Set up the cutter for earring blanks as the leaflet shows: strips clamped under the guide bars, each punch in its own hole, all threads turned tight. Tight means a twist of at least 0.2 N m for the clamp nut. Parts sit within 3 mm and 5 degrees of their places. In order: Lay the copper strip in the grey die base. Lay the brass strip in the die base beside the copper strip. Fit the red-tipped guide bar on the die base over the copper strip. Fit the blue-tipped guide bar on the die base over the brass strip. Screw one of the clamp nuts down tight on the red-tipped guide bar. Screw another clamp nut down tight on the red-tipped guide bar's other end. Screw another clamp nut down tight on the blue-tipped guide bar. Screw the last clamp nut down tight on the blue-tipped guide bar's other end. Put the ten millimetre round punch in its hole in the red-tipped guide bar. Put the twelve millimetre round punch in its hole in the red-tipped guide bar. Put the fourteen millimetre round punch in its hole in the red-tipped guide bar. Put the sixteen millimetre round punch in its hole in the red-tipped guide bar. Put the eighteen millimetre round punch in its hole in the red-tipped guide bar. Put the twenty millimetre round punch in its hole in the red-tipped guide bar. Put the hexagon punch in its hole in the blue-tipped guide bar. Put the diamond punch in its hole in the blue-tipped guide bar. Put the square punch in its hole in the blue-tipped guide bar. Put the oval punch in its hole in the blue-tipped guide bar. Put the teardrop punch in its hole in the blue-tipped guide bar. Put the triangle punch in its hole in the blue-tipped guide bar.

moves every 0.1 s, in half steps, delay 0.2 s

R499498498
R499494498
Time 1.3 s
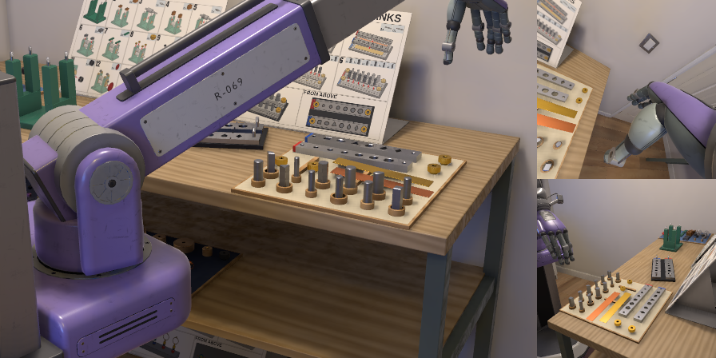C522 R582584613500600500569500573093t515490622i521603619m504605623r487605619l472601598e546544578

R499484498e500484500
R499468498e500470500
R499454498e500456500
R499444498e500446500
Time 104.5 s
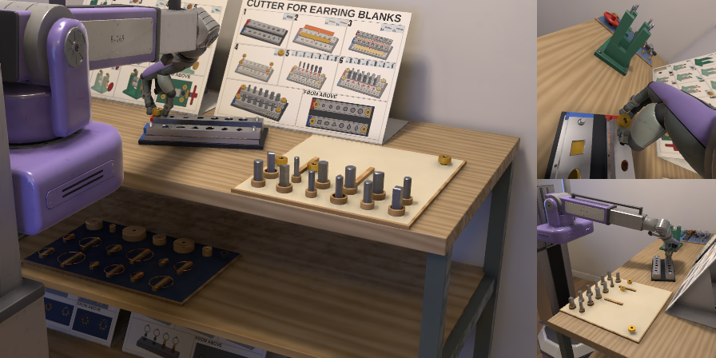C522 R435644717498600501425498566019t510529621i523563623m506563623r492530573l482532565e452590677

R498502494502612499500t506512497m499490496r500500497l501500499
R495502493503604501500t505513496i499489497l501500499
R496502495500600500500t505514496m500489496r500500497l501500499
R496502495500600500500t504515495i498488496m500488495l501500499
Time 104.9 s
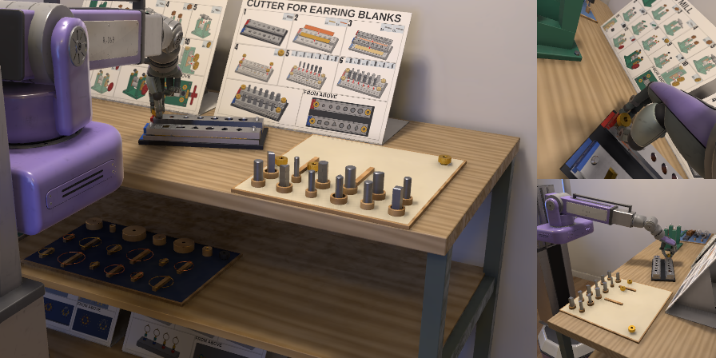C522 R436644717500600502495498600018t512530621i524564623m506564623r492530570l482531563e436590664

R497502497500604500500
R497502497500612500500t505517494i497487496m499487495r500500497l501500499
R497502497499616498500
R497502497499620498500t508519493i497485496m499486494r499500497l501500499
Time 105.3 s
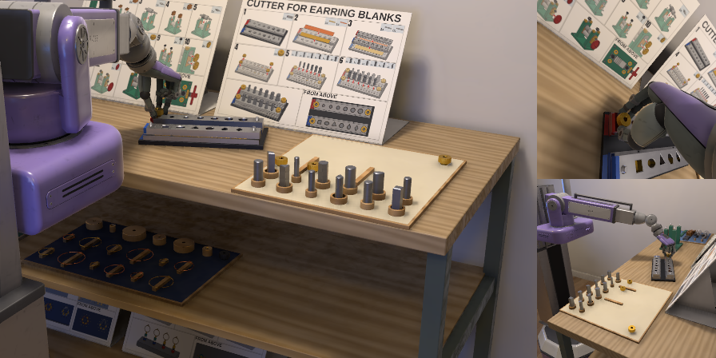C522 R436644716501600502561498579018t511531621i524564623m506563622r492530568l483531561e420590666

R496502500499622498500t511520493i497484496m500488495r499500497l501500499
R494500502500620500500t514520493i497482495l501500499
R493500505500618500500t513520492i498486496r500500497l501500499
R496500506498618501500t511519492i498485496m499492496l501500499
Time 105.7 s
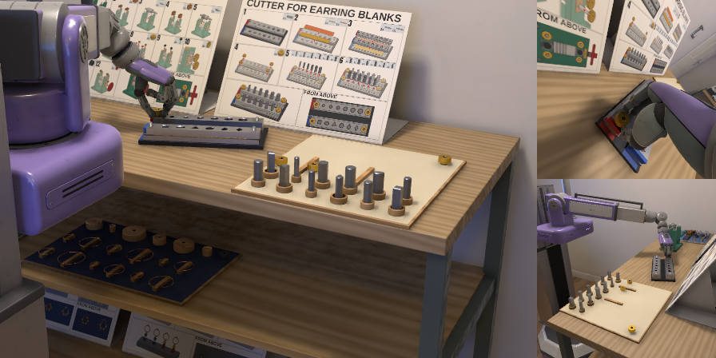C522 R436644715503600501599497511011t504534619i524563623m506557621r492529566l483531560e408591684

R498500507498608501500
R500500506498580501500
R502500506498552501500t511516494m500494497l501500499
R504500505498524501500t511513495i497485496m500495498
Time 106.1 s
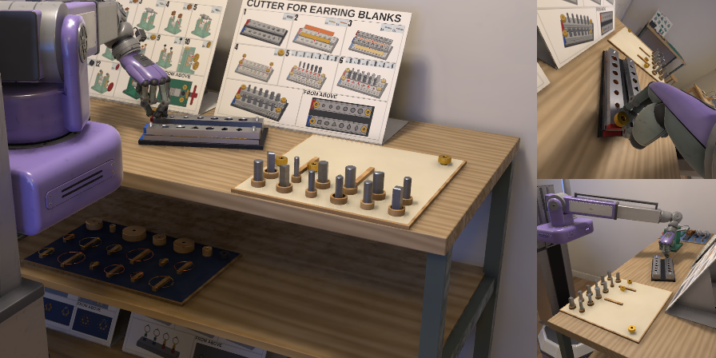C522 R435644715503600499578497438007t506538618i524564623m506556620r492529564l483531558e410591705

Rt511512495i497486496m500496498
Rt511511495
R503500503501502502500t511511496i498487496m500497498
hold
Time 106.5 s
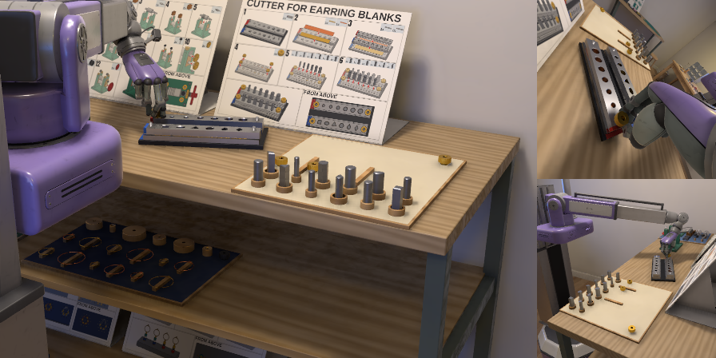C522 R435644716503600497562496422007t506537619i524564623m505556620r492529564l483531557e413592712

Rt509511496i498489497
R506500504t504504499i499495499m500499500
R506500504500498500500t500499500i499500500m500500501l500500501
R506500504500488500500i500501500m500501500l500500501
R503500503501474502500t501499500i500501500l501500500
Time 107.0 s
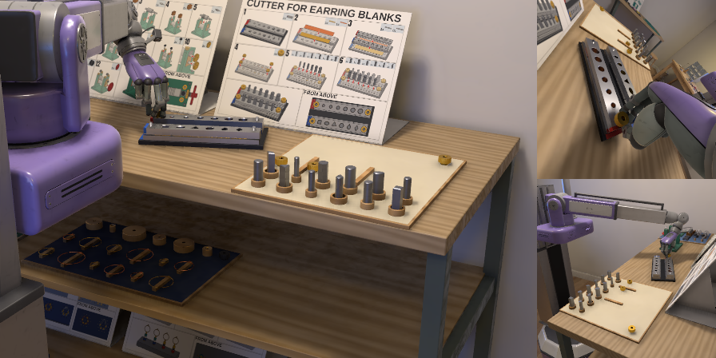C522 R435644716502600497562496422008t506537619i524564623m505556620r492529564l483531557e413592712

R503500503503446501500i500501500m500501499l501500500
R503500501503416501500t501498500i500502500m500502500
R503500501502396499500t503492501i500505500m501506500r500500503l500500502
R503500501502390499500t507490502i500506500m501509501r499501505l500500506
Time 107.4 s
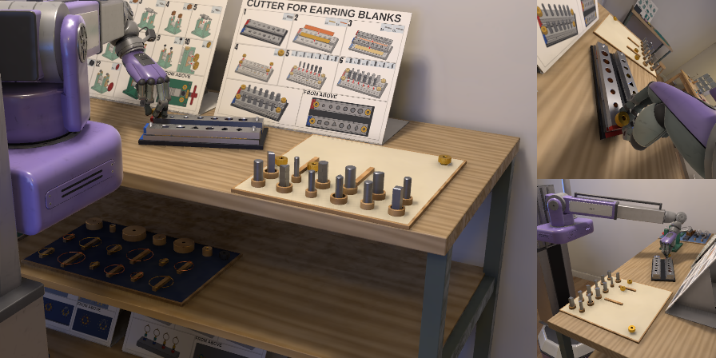C522 R435644716502600497576497435013t505535619i524567623m505559621r492529564l482531557e411591707

R502500499502414499500t508492502i500506499m502510501r499500506l501499507
R499500498502440499500t506497502m501508502l500501508
R499500498502468499500m500502501r500500506l500501504
Rt502500501i500498501r500500505l500501503
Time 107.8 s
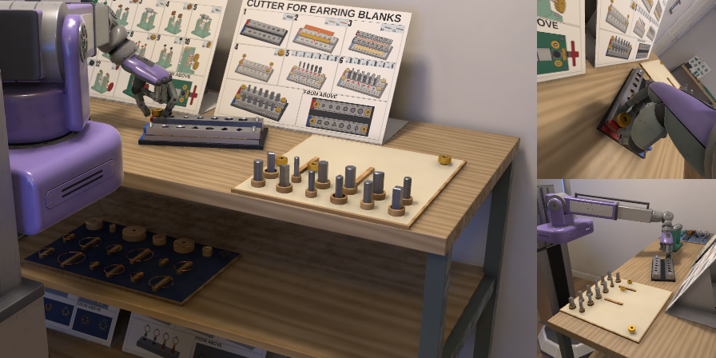C522 R435644716503600499600497498030t511526620i523573623m506569622r492530569l482530562e407591689

R501500497i500496501m500500501r500501504l501501502
Rr500502504l500501505
R501500497m500500501
Rt500503500i500497500m500498500l500501503
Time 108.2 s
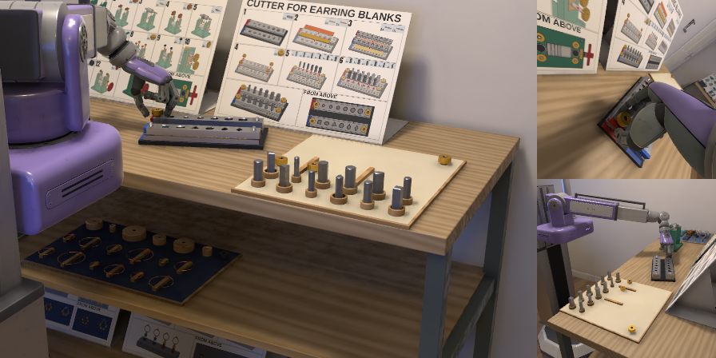C522 R435644716504600500599496513032t514525622i523573623m506571623r492530575l482531566e407591684

R503500501t500506500i500494500m500494500
R503502501501504502500t500509500i500494500
Rt500504500i500493499m500495500
Rt500499500i500494499m500495500
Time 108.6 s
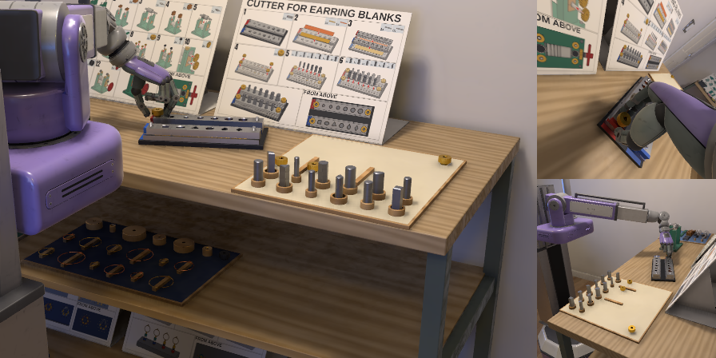C522 R435644717504600500599496512026t515527622i523568623m506569623r492532578l482532570e407591684

R502502499500504500500i500498500m500494500
R501502497501506502500t501505499i500498500m500497499
R499502498501508502500t503525490i498489497m499490495r500499497l501500498
R499502498501516502500t506540479i497480493m499481490r500499496l501499496
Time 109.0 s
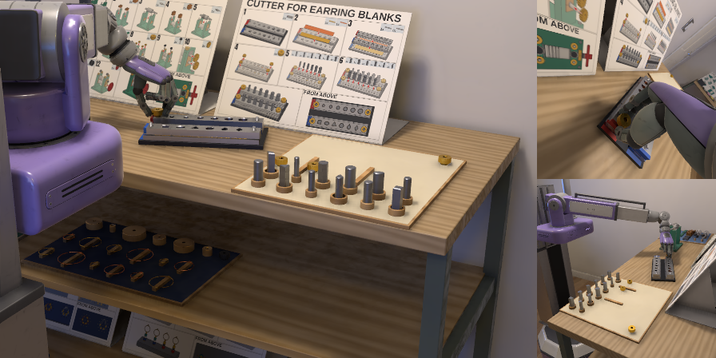C522 R436644717504600500599496511021t514528622i524564623m506565624r492532578l482532570e407591685

R501502497498534501500t508545473i496475491m499477488r500499496l502499496
R501500497499546503500m499477488r500499496l502499496
R501500497501552502500r500499496l501500496
R503500497500554500500t507540476m503480490r500499496l501499496
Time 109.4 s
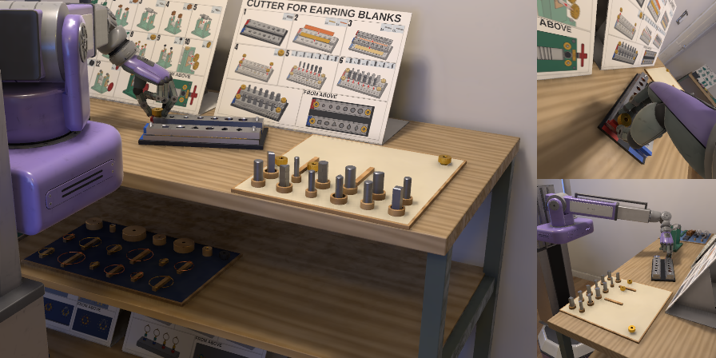C522 R435644717504600500600496499016t514532621i524562623m505564622r492531575l483531567e407591689

R503500497500554500500t507537479i496477492m502482491r500499496l501499496
R503500497498554501500t506534482i496479493m502484493r500499496l501500496
R503500497498554501500t506532483i496481493m502485493r500499496
R504500499498554501500t505531485i496482494m502486494r500499496l500500498
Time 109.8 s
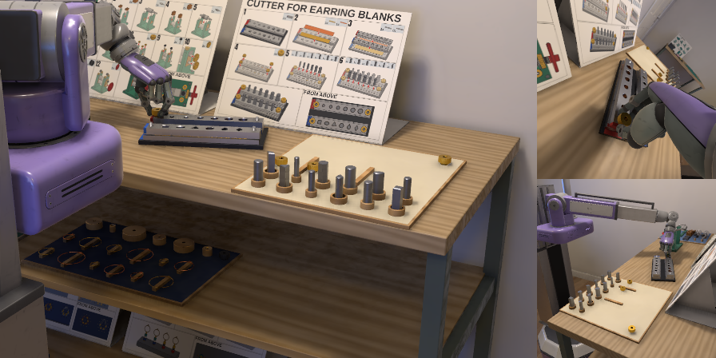C522 R435644717503600499593497464015t514532621i525563623m503563622r492530571l484530562e407591699

R503500497500554500500t505530486i496483495m501486494r500499496l500500498
R501500497500550500500m501486494r500500496
R501500497500538500500t507530486
R500500496501524502500t507529487m500486494
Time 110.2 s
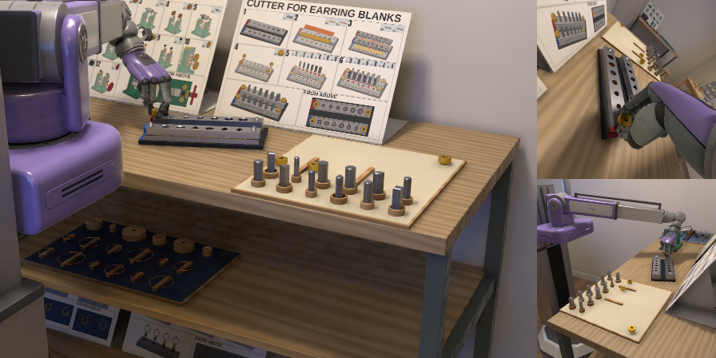C522 R436644717503600498574497433016t512532622i525562623m505564622r492528567l484530558e411591709

R500500496i497484495r499501498
Rt509529487
Ri497485495
hold
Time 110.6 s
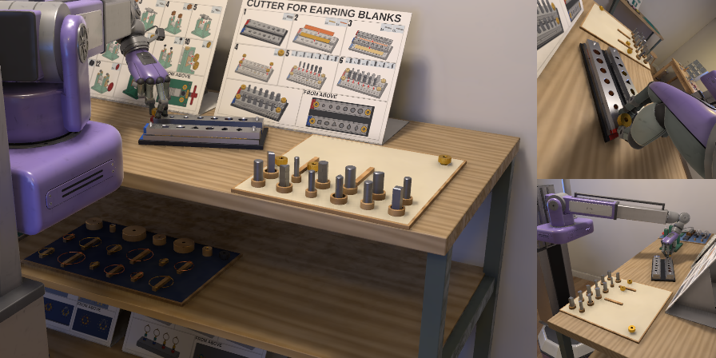C522 R436644717502600498561497420017t511531622i524562623m507564622r492529565l483531557e415591713

Rt509526489i497487496m499488495r500500498
Rt504511497i499494499m500495498r500500499
R499500496500500500500t500499500i500500501m500501500r500500501
R499500498500492500500r499500500
R499500498500482500500i499501500m500501500r500500499
R499500498500460500500t500500499m500501500r500500499
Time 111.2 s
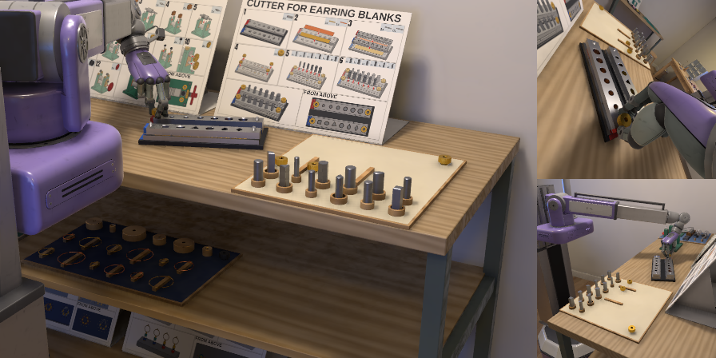C522 R436644717502600497561497421019t511530622i525563623m507565622r492529565l483531557e415591713

R501500497500434500500t500498500i500503500m500503500
R501500497502416499500t501493499i500506499m500507500r500500502l500500502
R499500498502414499500t502494500i500507499m500508501r499501505l499500508
R499500496502430499500t503497501i499507499m500507501r499501505l499500506
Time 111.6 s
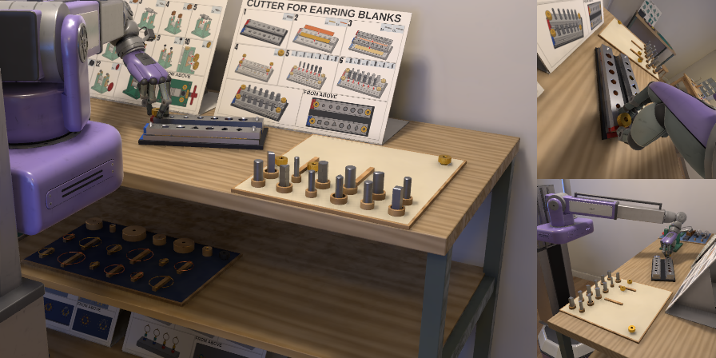C522 R436644717502600497579497439022t511528621i525565623m506566622r492529565l483531557e410591707

R501500497502456499500t502501501m500505501l500500506
R501500497502478499500t502502500i499499500r500501503l500501506
Ri500497501r500501503
Rr500501503l500502505
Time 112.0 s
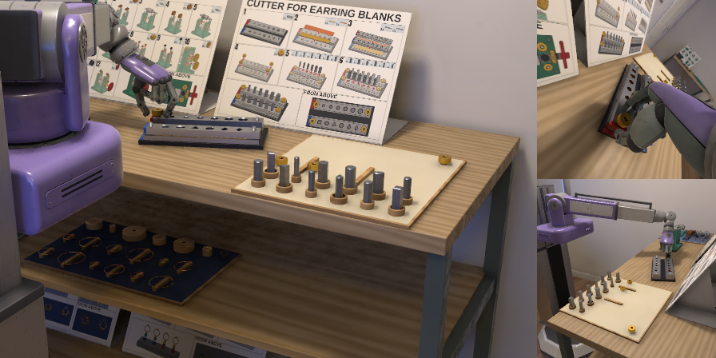C522 R435644717503600499598497482034t514524622i524573622m506573622r491530571l482530563e407591694

R502500499501500502500m501502501r500501503
hold
Rr500500502l501501502
Rt500501501i500494500m500499501
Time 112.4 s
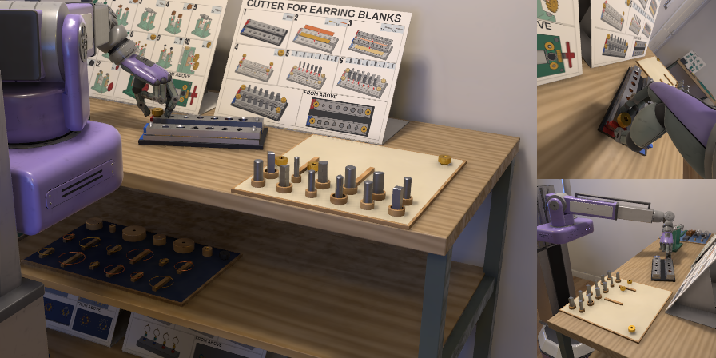C522 R435644717503600499599497486031t515525622i524570623m506574623r491531576l482532568e407591692

Rt500505500i500492499m500495500
R502500499500502500500t500508500i500492499m500491500l500500501
R501500497500504500500t500505500i500495499m500488500
Rt501504499i499498500m500498500
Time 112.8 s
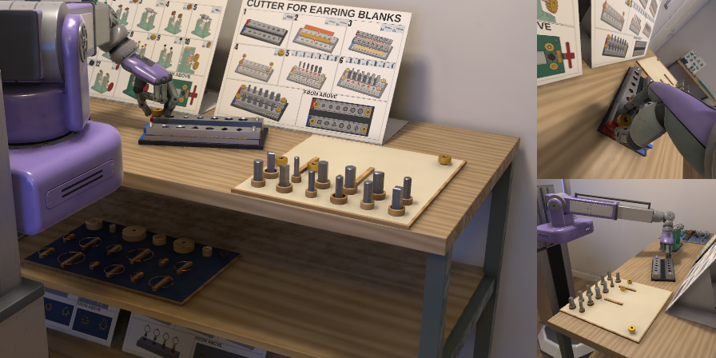C522 R436644717503600499599497486025t515528622i524565623m506572623r491531578l482532570e407591692

R501502497501504502500t503522491i498488497m499495497r500499497l501500498
R499502498501504502500t505538480i496479493m499487493r500499496l502499496
R501500497501506502500t507542473i496474490m499481490r500499496
R501500497500514500500t507541475m499482491r500499496l502499496
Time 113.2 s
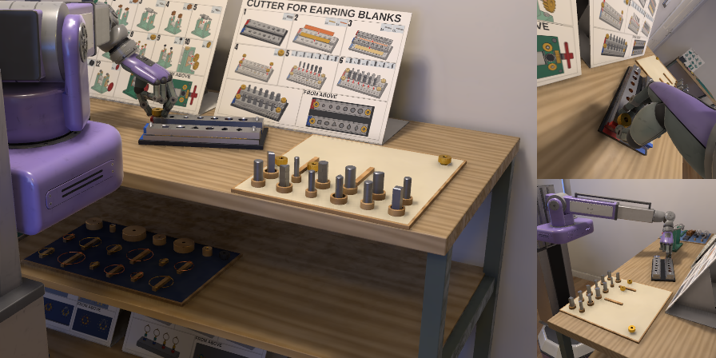C522 R435644717503600499599497484018t515531621i524563623m506566622r492531577l482532569e407591693

R502498495500528500500t507542474i497472489m499480491r500499496l501499496
R502498495500542500500m500481491r500499496l501499496
R502498495500550500500t507540476i498473490m500482492r500499496l501499496
R502500493500550500500t509538478i497475491m500483492r500499496l501500497
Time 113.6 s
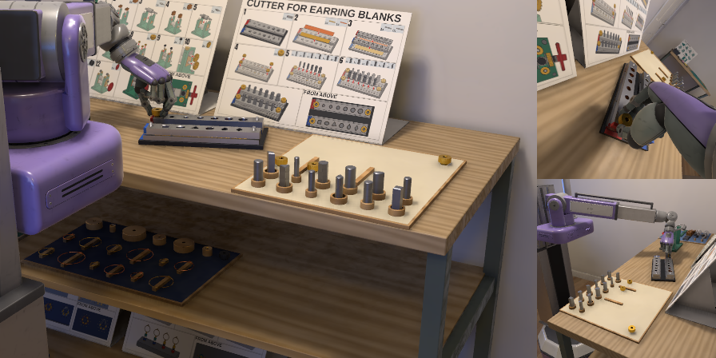C522 R435644717503600499596497471016t513532621i522563623m505565622r492530573l483530563e407591696

R500500494498550501500t510536480i498477492m499483493r500499496l501500497
R500500494499550503500t512534481i496481493m500485493r500499496
R502500495501550502500t511529486i493487496m498487495r500500496l500501498
R500500494500546500500t513522491i495491497m498490497r500500496
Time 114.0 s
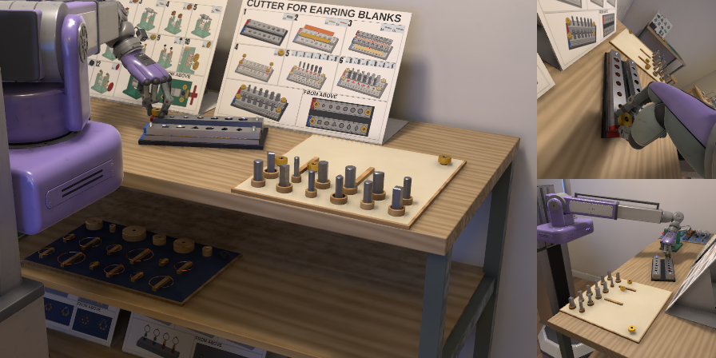C522 R436644717503600498581497441014t509533621i528558622m508566622r492528568l484530559e409591705

R500498494498534501500t512518493i496491497m499493498l500501499
R500498496498520501500t510517493m500495498r500500497
R500498496500510500500t510518493
Rt512523491i497488497m500493498
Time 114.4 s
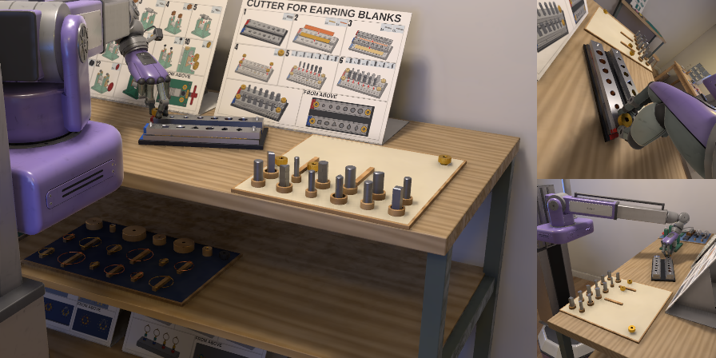C522 R436644717502600497563497422017t511531621i525561623m506566622r492528565l483531557e414591712

Rt513529487i496484495m500490496
Rt513533484i496482494m499488495
Rt512528487i496485495m499490496
Rt505512496i498493498m500496498r500500499
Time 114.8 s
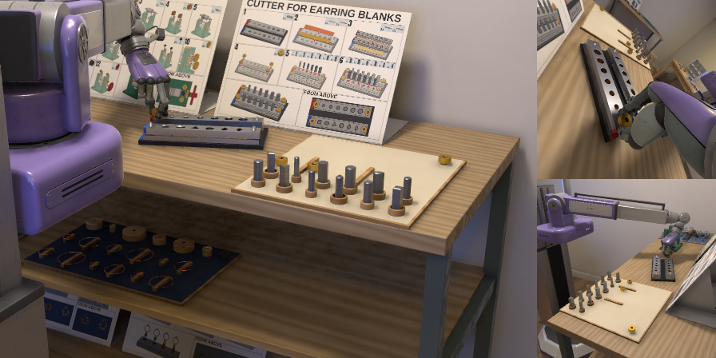C522 R436644717502600497561497421017t511531621i525561623m506565622r492528564l483531556e414591713

Rt500499500i501500500m501500500r500500501
Ri501500500m501501500r499500500
Rt500499500i500501500m500501500r500500499
Rt500499500m500501500r500500499
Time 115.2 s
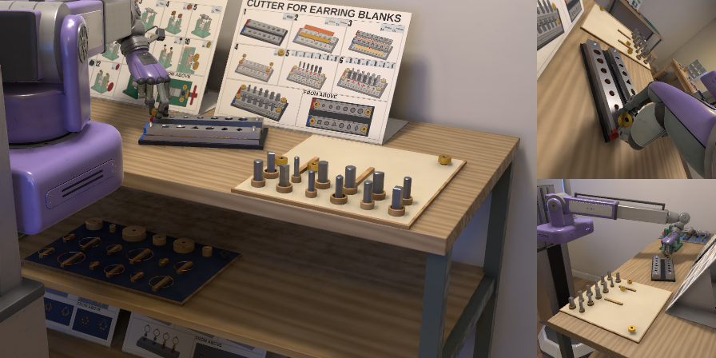C522 R436644717502600497561497421019t510530621i525562623m506566622r492528565l483531556e415591713

Rt500498500i499502500m500503500
Rt501494500i499506500m500506500r500500502l500500502
Rt503494500i499510500m500507501r500500503l499500505
Ri498509500r499502509l499501510
Rt503499500i499503500m500502500l500500506
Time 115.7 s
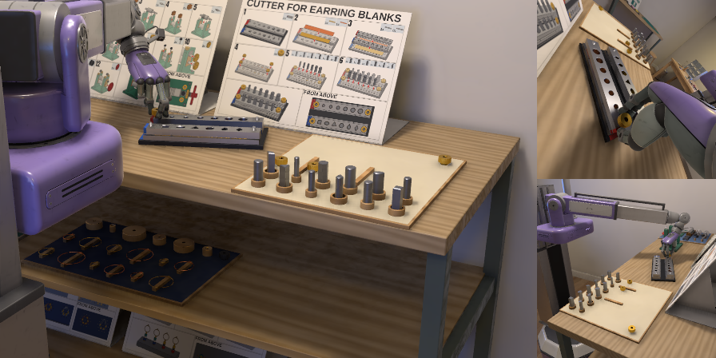C522 R436644717502600497560497420026t511527621i525566623m506570622r492528565l483531557e414592713

R501498497m500499500r499501504
Ri500498500m500498500r500501503l500500505
Rm500497500r500501503
Rr500501503
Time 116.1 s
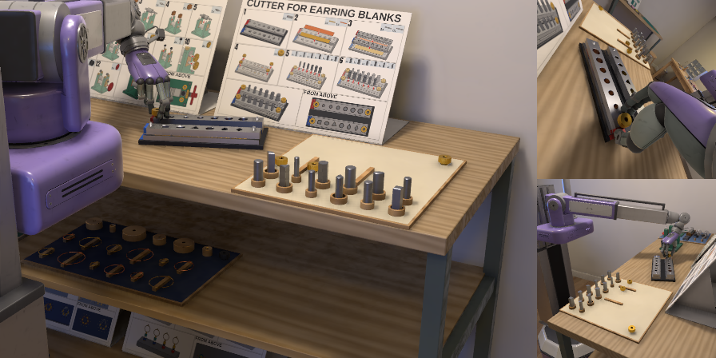C522 R436645717502600497560497420035t514523621i523572623m506574623r491530574l482531565e414592713

Rm500499500r500501502l500501502
Rt501498500i500502500m500503500l500501502
R499494498m500503500
R501486497
R501476497
R502468495
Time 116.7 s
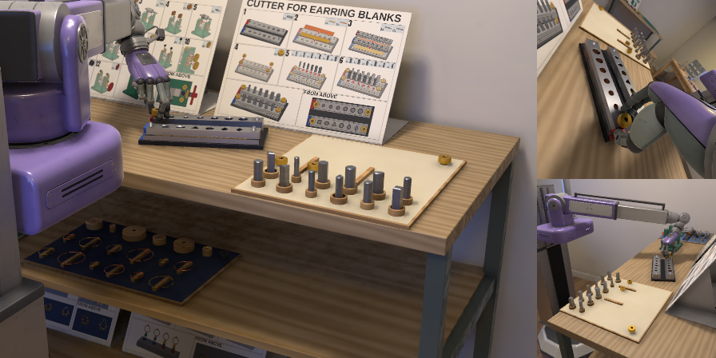C522 R436644717502600497560497420036t515522621i523573623m506574623r492532578l482532570e414591713

R505456492501498502500
R518452485501490502500
R540464470503478501500
R563482451503464501500
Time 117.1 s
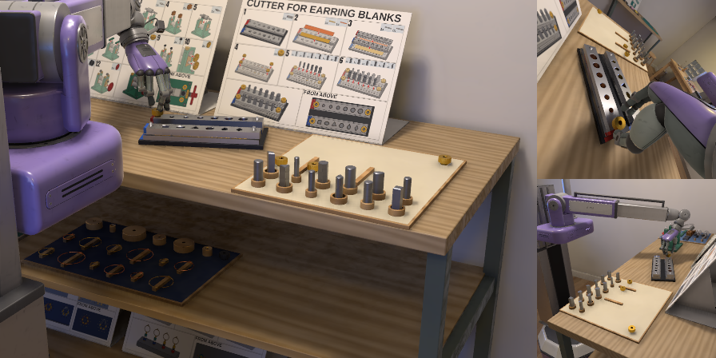C522 R436639716502600497561497420038t515521621i523574623m506574623r492532578l482532570e415586712

R588494433503450503500
R606496419504438505500
R614498412504432505500
R619498408504428505500
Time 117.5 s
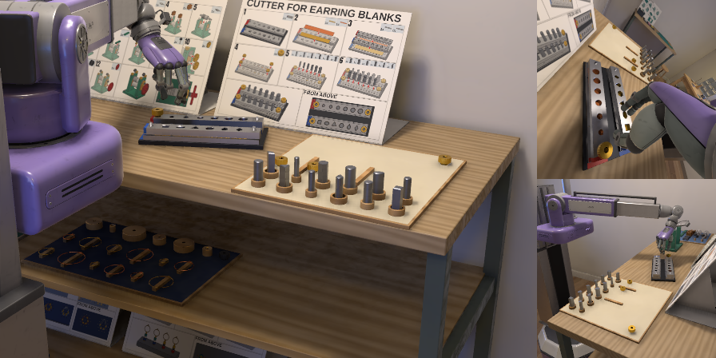C522 R448634708500600499578500437038t515521621i523574623m506574623r492532578l482532570e422581698

R619498408504428505500
R620500410502430506500
R622500409502430506500
R622500409501430504500
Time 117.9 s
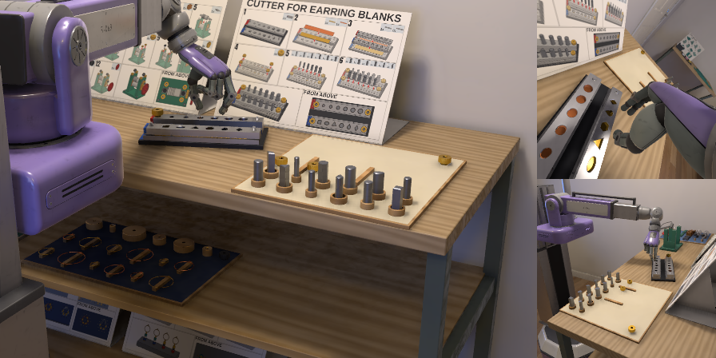C522 R470634691495600501598505480038t515521621i523574623m506574623r492532578l482532570e439580668

R622498409501428504500
R620500410500428504500
R619500412500432504500
R609500420499438503500
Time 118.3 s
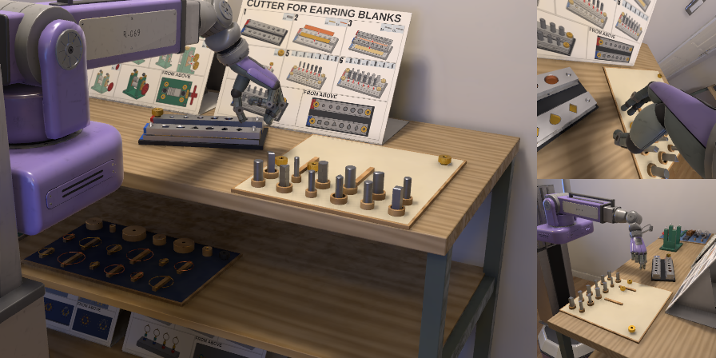C522 R494634673491600497595510529038t515521621i523574623m506574623r492532578l482532570e462579641

R589498434499448503500
R565498452498462501500
R538498471498478501500
R518500485498490501500
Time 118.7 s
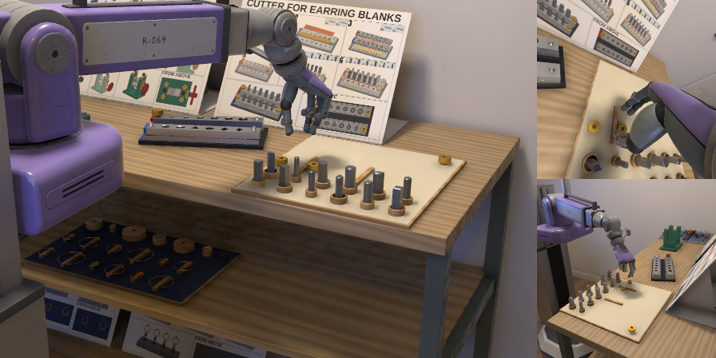C522 R515634657490599492573513567038t515521621i523574623m506574623r492532578l482532570e485578622

hold
hold
hold
R500498500
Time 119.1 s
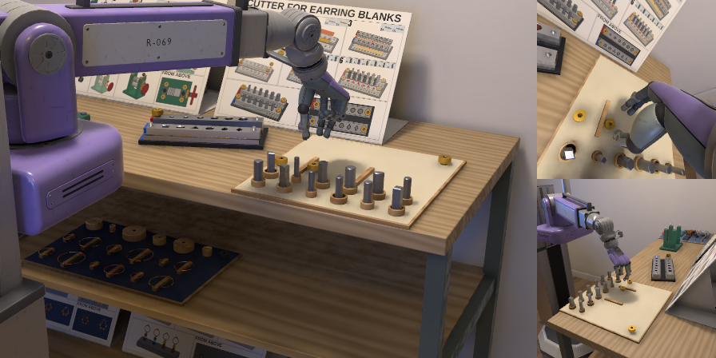C522 R521634653490599490566514574038t515521621i523574623m506574623r492532578l482532570e491578619

hold
R500498500
R498500501
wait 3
R500506500499498498500
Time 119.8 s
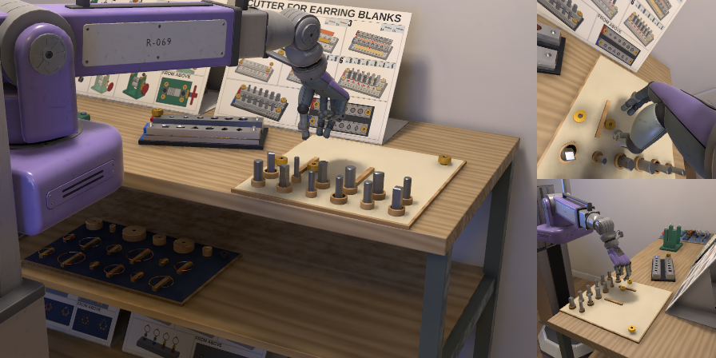C522 R521634653490599490566514574038t515521621i523574623m506574623r492532578l482532570e491578619

R500514500
R499530498501498497500
R499542498
R499538498
R500526500
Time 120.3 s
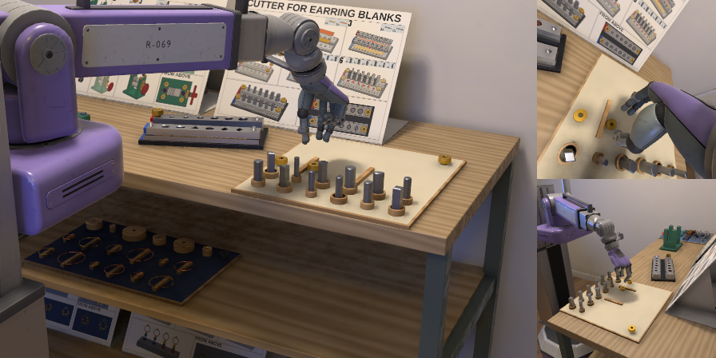C522 R521638654491599490565514575038t515521621i523574623m506574623r492532578l482532570e491581619

R500510500
hold
hold
hold
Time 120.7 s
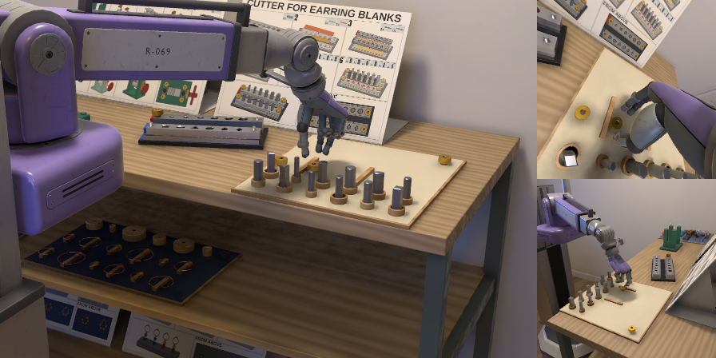C522 R521643654491599490565513575038t515521621i523574623m506574623r492532578l482532570e491586619

hold
R499504498
R499512498
R499520498499502503500
R499524498
R501524497500500500500
